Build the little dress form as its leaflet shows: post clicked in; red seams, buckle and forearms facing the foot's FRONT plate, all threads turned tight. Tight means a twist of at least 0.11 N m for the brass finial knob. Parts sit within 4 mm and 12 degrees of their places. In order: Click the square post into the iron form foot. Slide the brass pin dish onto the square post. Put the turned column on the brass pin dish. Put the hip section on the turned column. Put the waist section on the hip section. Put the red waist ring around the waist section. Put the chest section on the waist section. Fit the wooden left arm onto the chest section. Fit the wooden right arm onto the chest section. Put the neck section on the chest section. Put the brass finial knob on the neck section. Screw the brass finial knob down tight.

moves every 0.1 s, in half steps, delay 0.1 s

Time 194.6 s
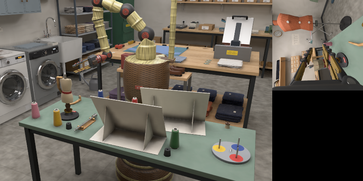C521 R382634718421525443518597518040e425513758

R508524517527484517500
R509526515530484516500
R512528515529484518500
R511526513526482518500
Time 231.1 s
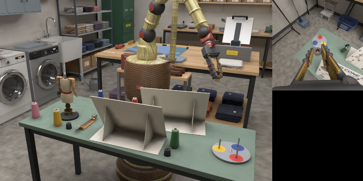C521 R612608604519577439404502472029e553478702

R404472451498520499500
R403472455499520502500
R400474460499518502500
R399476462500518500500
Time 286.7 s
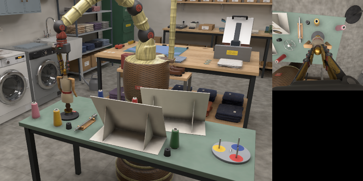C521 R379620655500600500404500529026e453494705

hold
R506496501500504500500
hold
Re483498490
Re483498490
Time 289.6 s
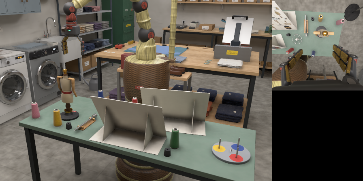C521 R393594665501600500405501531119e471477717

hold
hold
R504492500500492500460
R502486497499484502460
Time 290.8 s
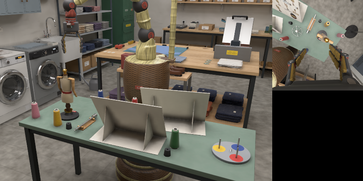C521 R393587660498600499402498482085e473476717

R503506488499464502460
R503512488499464502500
R504520486501464503500
R504524486500464504500
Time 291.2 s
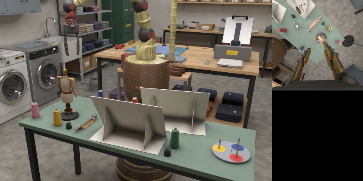C521 R393590657498600498410497457049e472477715

R506528487498464503500
R506534487499464502500
R506542487499464502500
R504546486501464503500
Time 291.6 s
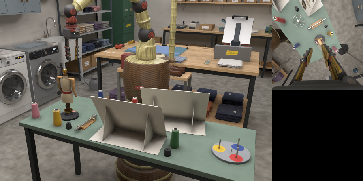C521 R393598653496600497426495433041e471479712

R507552485500466504500
R507556485498466503500
R506554487499468502500
R505548489501470503500
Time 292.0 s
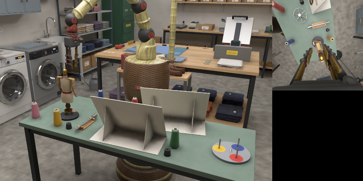C521 R394610650495600496446494416041e467483708

R504536493501478503500
R505522496499486502500
R504506498
hold
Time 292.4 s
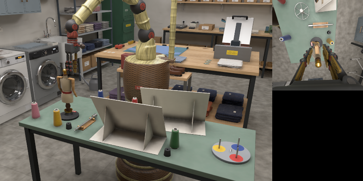C521 R394618648495600496459494409041e464487705

hold
hold
hold
R501508503502498501500
R499522506503498502500
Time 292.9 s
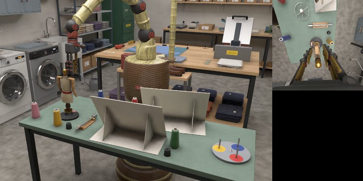C521 R394618648495600496459494409041e464487705

R497532505503496502500
R497532505502496504500
R497530505502498504500
R499524506503498502500
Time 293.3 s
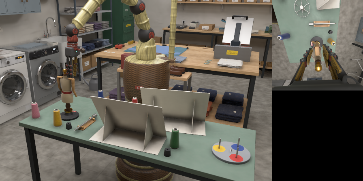C521 R393625649493600498461496408041e462490702

R500518504
R501512503
hold
hold
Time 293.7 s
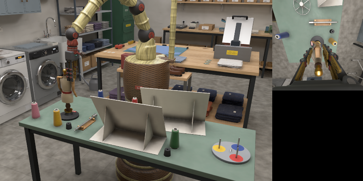C521 R392630649493600500462497407041e460492701

R503496502499500502468
hold
hold
hold
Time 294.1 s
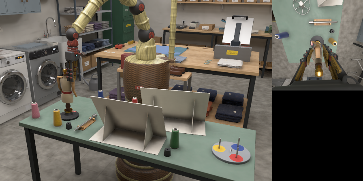C521 R392630649492600499462496407040e460492701

hold
hold
hold
hold
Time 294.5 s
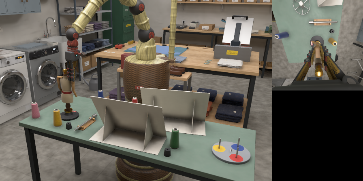C521 R392630649492600499462496407020e460492701

hold
hold
hold
hold
R502494501500496496500
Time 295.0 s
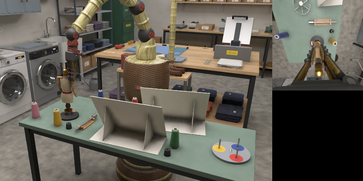C521 R392630649492600499462496407020e460492701

R501494503501494491500
R500494504499494490500
R500496504498492492500
R502496504499492497500
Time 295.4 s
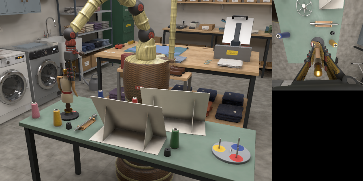C521 R392630650498600499466498406020e458493701

R502498504500494500500
R503498502500496500500
R502498501500498500521
hold
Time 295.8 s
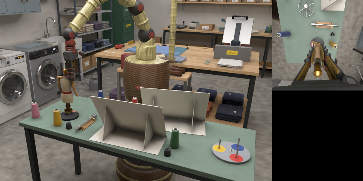C521 R392630650499600499470499405020e457494701

hold
hold
hold
hold
R503496502
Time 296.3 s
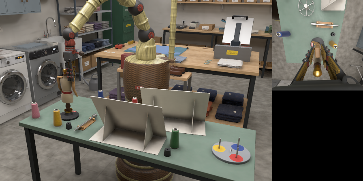C521 R392630650499600499470499405032e457494701

hold
hold
hold
R503474502
